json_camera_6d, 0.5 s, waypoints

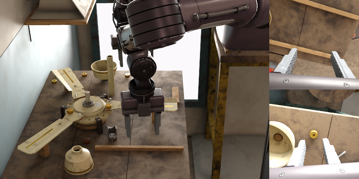R -30 -106 1762, 4 86 50, 98 -12 13, 34. L 23 115 1227, 3 86 51, 99 -9 9, 67. Base. Camera 861, -3 -86 -50
{"right": {"position": [-0.030, -0.106, 1.762], "rotation": [-0.169, -0.492, 0.854, 0.985, -0.117, 0.127], "gripper": 0.034}, "left": {"position": [0.023, 0.115, 1.227], "rotation": [-0.123, -0.502, 0.856, 0.992, -0.086, 0.092], "gripper": 0.067}, "base": [0.000, 0.000, 0.000]}

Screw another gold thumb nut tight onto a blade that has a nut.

{"right": {"position": [-0.029, -0.063, 1.788], "rotation": [-0.206, -0.492, 0.846, 0.978, -0.135, 0.160], "gripper": 0.034}, "left": {"position": [0.023, 0.115, 1.227], "rotation": [-0.124, -0.503, 0.856, 0.992, -0.086, 0.093], "gripper": 0.067}, "base": [0.000, 0.000, 0.000]}
